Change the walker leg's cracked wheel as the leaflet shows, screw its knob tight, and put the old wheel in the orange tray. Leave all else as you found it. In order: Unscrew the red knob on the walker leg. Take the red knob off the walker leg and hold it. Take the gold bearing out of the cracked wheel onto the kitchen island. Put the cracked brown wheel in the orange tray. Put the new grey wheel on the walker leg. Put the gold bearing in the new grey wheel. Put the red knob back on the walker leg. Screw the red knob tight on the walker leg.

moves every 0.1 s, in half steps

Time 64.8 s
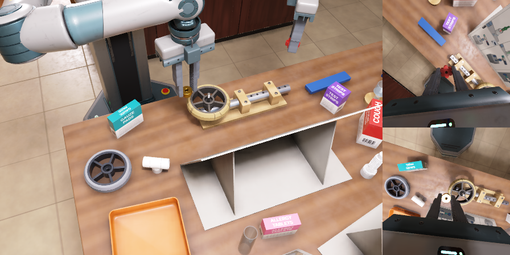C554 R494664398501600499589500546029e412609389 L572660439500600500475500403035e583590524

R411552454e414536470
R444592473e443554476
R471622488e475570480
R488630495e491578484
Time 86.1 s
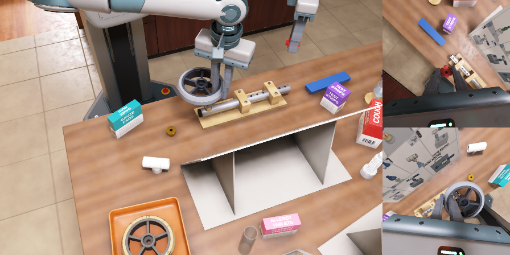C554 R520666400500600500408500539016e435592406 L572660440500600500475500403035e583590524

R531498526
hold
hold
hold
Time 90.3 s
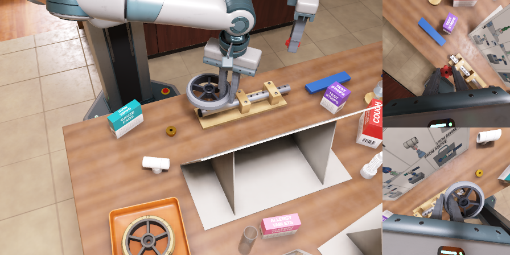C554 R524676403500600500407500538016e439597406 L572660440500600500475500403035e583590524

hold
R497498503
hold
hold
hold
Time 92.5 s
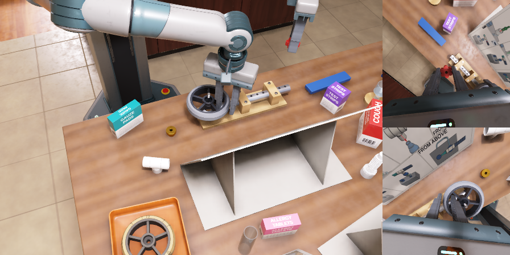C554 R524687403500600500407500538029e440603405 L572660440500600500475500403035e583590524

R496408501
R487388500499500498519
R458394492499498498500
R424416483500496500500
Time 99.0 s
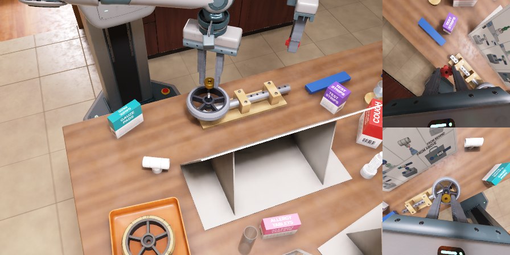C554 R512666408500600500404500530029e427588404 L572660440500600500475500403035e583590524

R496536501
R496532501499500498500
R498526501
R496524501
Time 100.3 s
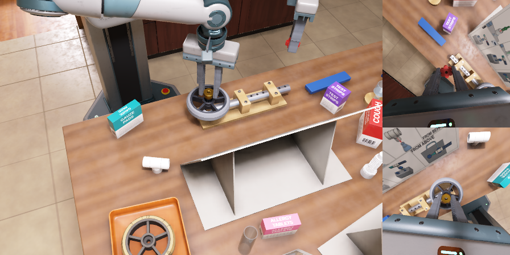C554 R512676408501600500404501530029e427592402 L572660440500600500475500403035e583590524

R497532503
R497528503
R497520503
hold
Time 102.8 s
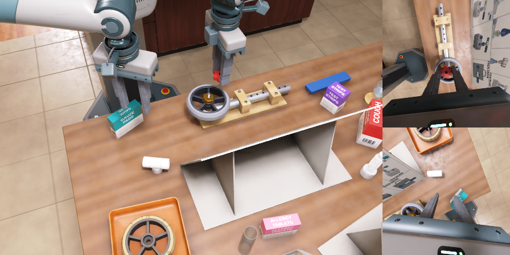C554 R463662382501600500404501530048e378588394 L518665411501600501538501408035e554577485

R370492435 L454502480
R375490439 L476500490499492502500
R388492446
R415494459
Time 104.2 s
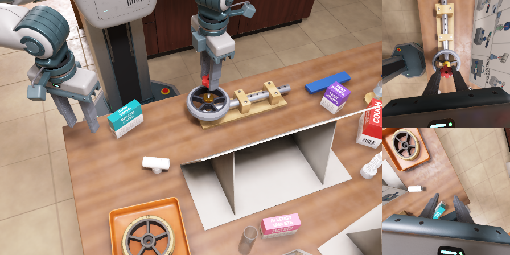C554 R437661369501600500405501530048e355593395 L512665408500600500545501411035e550576481

hold
L501498504
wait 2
L501518502
L502536501
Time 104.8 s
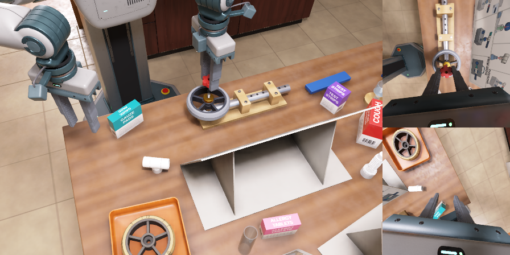C554 R437661369501600500405501530048e355593395 L512666408500600500545500411035e551577481

L502544501
L503540503498500499500
L501532504
L499528504
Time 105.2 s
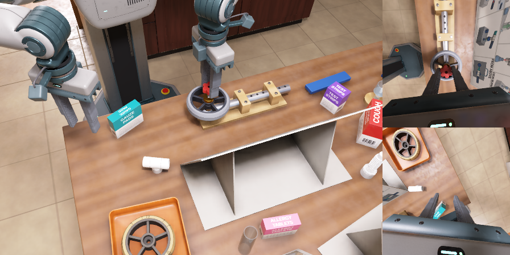C554 R437661369501600500405501530048e355593395 L512673408500600500545500411035e552579480

L499518502
L501510502
hold
hold
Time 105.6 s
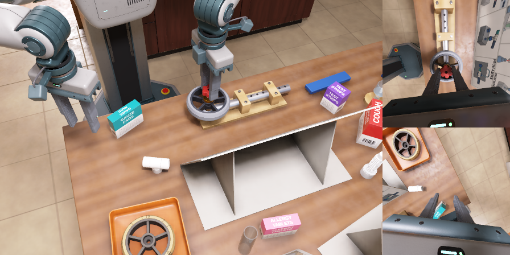C554 R437661369501600500405501530048e355593395 L512675408500600500545499411035e552580479

hold
L501504502
L501508502
L501510502
Le496502493
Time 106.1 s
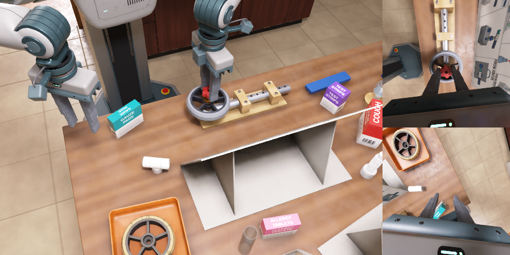C554 R437661369501600500405501530048e355593395 L512676408500600500545500411035e552581479

L499502504500500500500
hold
R501498502
hold
L501502504500524500500
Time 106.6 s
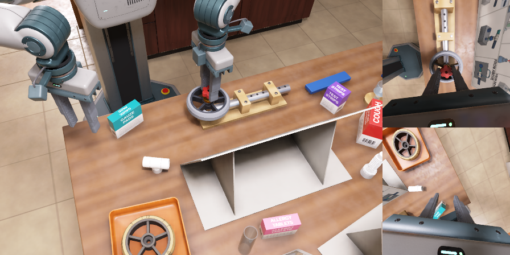C554 R437661369501600500405501530048e355593395 L512676408500600500545500411035e551580479

L501502504500566500500
L501502504500606500500
L499502504500630500500
L499502504500640500500
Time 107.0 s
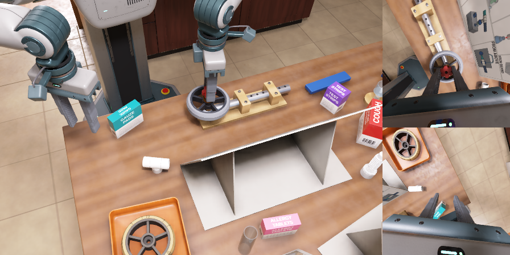C554 R437661369501600500405501530048e355593395 L512676408500600500501500400035e555584478

L499502504500644500500
L499502504500646500500e524548491
L500502506500646500500
L500502506500646500500
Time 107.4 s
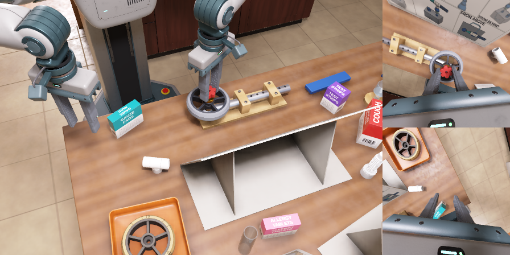C554 R437661369501600500405501530048e355593395 L512676408500600499429500429035e559591478

L500502506500644500500
L500502506500644500500e516542491
L500502508500644500500
L502502508500646500500
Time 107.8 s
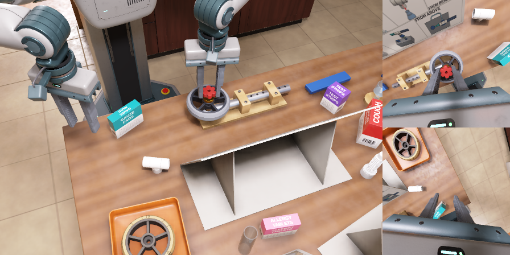C554 R437661369501600500405501530048e355593395 L512676408500600499400500501035e562598477

L502502508500646500500
L502502508500646500500e510538491
L502502508500644500500e508534491
L504502507500644500500e505532490
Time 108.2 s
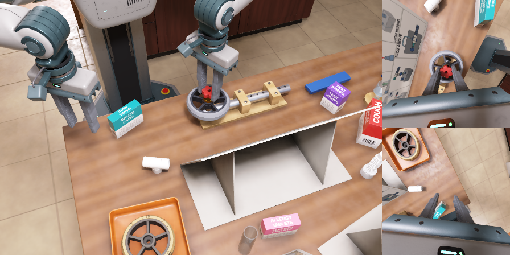C554 R437661369501600500405501530048e355593395 L512676408499600500431500572035e564603476

L504502507500644500500e508534493
L504502507500646500500e505534490
L504502507499646498500e506532492
L504504505499646498500e507532494
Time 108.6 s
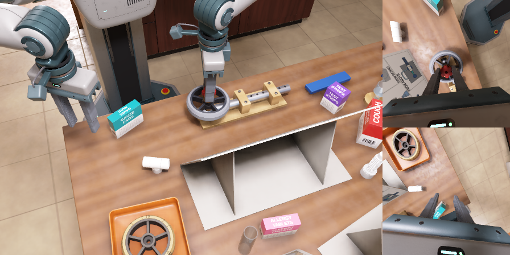C554 R437661369501600500405501530048e355593395 L512676408499600500504500600035e565607475

L506504505500644500500
L506504505500644500500
L506504505500644500500
L505504503500644500500e505526496
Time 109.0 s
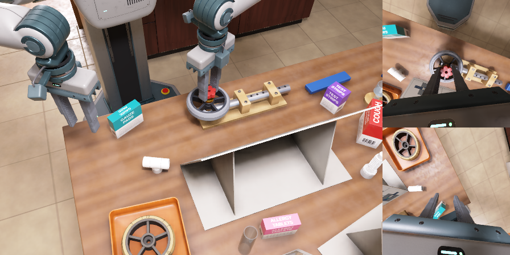C554 R437661369501600500405501530048e355593395 L512676408500600501574500568035e566612474

L505504503500644500500
L503504503500642500500
L503504503500636500500
L503504503500612500500
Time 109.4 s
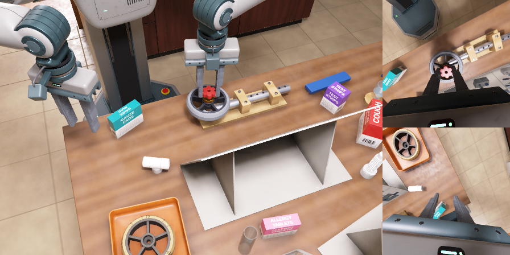C554 R437661369501600500405501530048e355593395 L512676408500600500600500496035e566615473

L503504503500580500500
L503504503500546500514
L503504503500522500513
hold
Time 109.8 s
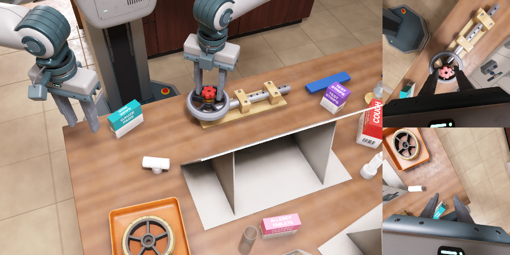C554 R437661369501600500405501530048e355593395 L512677408501600500593500462048e567617473

L499498502
L499496502500478500500
L499496502500434500500e499488502
L501498502500392500500
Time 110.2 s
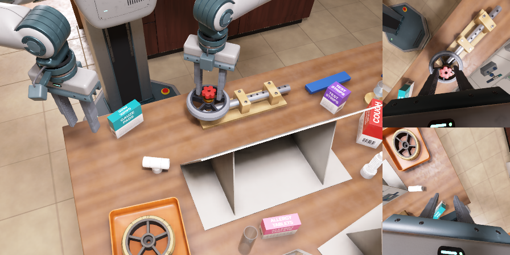C554 R437661369501600500405501530048e355593395 L512677408501600500594500467048e566617473

L501498502498366501500
L501498502498358501500e497478503
L499498504500354500500
L499496502500354500500
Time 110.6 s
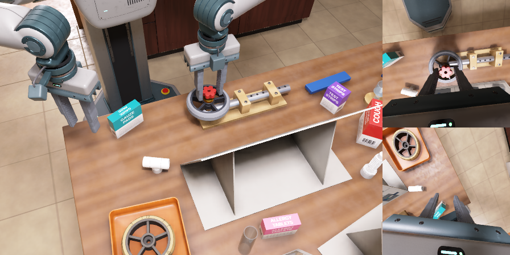C554 R437661369501600500405501530048e355593395 L512677408500600500589500545048e566613474

L499496502500352500500
L501498502500352500500e495478504
L501498502500352500500
L501498502500352500500
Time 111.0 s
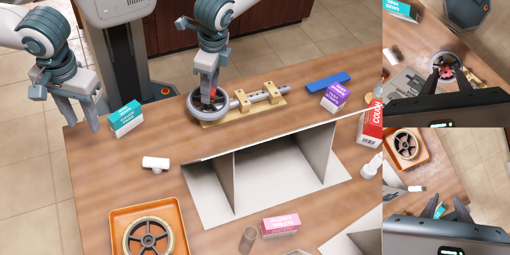C554 R437661369501600500405501530048e355593395 L512677408500600501528499596048e565609474

L499498502498354501500
L501498502498354501500e493472504
L501498504500354500500
L501498504500352500500
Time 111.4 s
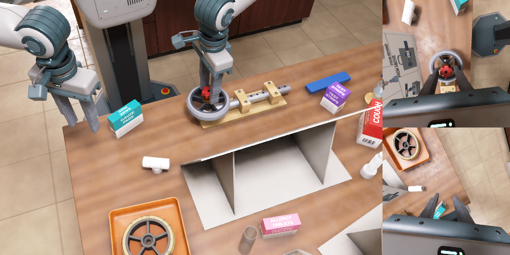C554 R437661369501600500405501530048e355593395 L512677408500600500449499586048e564605475

L499496502500352500500
L499498502500352500500e489468505
L501496502500352500500
L501498502500352500500
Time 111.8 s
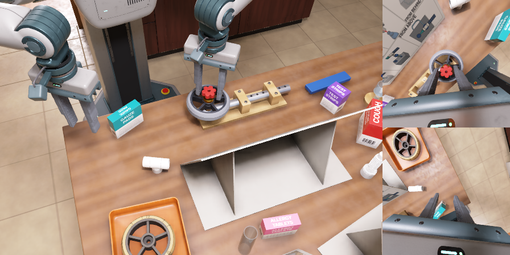C554 R437661369501600500405501530048e355593395 L512677408499600500405499531048e563599476

L501498502499352498500
L501498502499354498500
L501496502499354498500e478460503
L501498502500354500500
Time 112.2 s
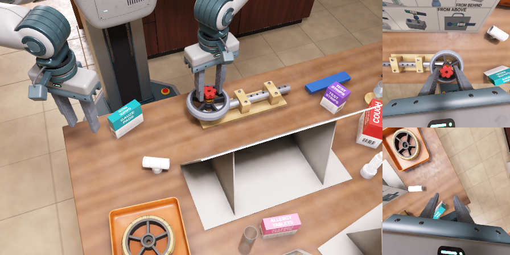C554 R437661369501600500405501530048e355593395 L512677408500600500417500444048e560594477

L499496502500352500500
L501498502500352500500
L501498504499352498500
L501498504499378498500e473464502
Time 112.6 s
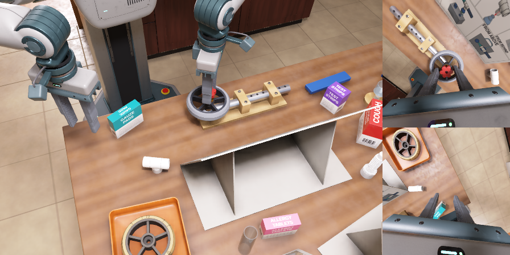C554 R437661369501600500405501530048e355593395 L512677408500600500485500401048e556587478

L501498504500420500500
hold
hold
L501498502500496500460
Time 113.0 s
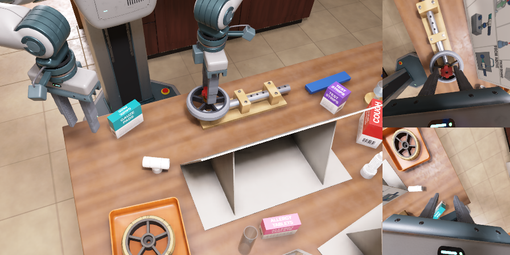C554 R437661369501600500405501530048e355593395 L512677408500600500519500402048e554584478

L501498502500500500460
L499498504500500500464
hold
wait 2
L499498504500546500500
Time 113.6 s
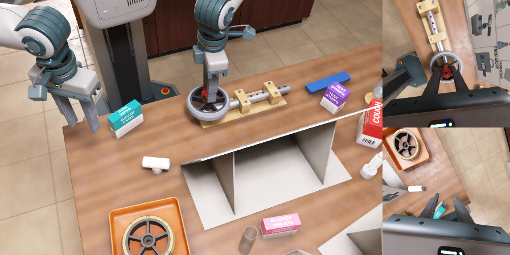C554 R437661369501600500405501530048e355593395 L512677408500600500520500402035e554584478

L499498504500592500500
L499498504500628500500
L499498504498642501500e525544493
L499498504498648501500
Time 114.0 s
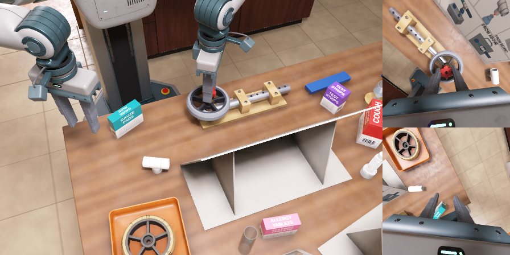C554 R437661369501600500405501530048e355593395 L512677408500600500464500407035e557589478

L499498504498650501500
L499498504498650501500
L500498506500650500500
L500498506501650502500e519544492
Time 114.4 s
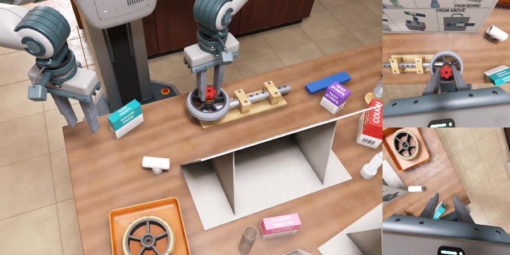C554 R437661369501600500405501530048e355593395 L512677408500600500407500463035e561595477

L500498506501650502500
L500498506501650502500
L500498508501650502500e513538494
Re508496500 L502498508501650502500e511536495
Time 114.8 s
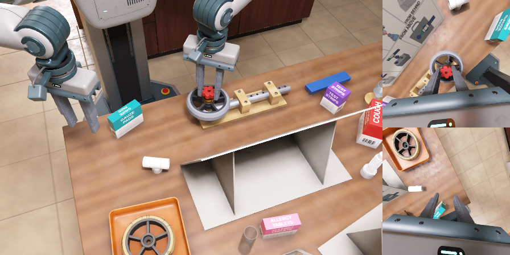C554 R437661369501600500405501530048e355593395 L512677408500600500406500533035e563601476

L502498508501650502500
L502498508502650501500
L504498507502650499500
R501496504 L504498505502650499500e506532492
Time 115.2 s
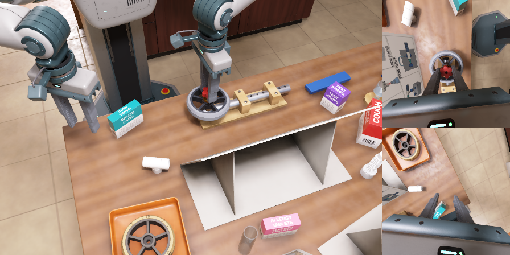C554 R437661369501600500405501530048e355592395 L512677408500600500470500595035e565606475

L504498505502650499500
L504498505502650499500
L504498505502650499500
L504498505502650499500e502526491
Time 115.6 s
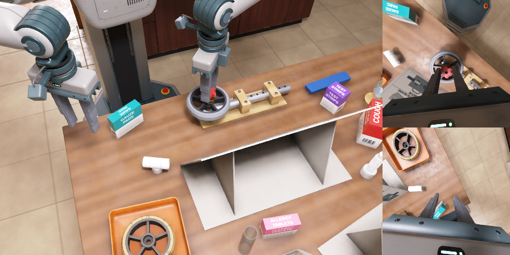C554 R437661369501600500405501530048e355592395 L512677408500600500540500592035e566611474

L503498503502650499500
L503498503502648499500
L503498503499646498500
L503498503499640498500e500522494
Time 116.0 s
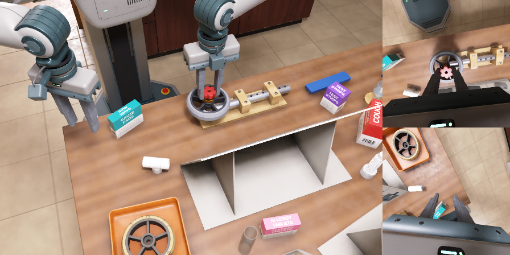C554 R437661369501600500405501530048e355592395 L512677408500600500595500533035e566615474

L502498501499630498500
L502498501499598498500
L502498501499564498514
L501498502499532498513
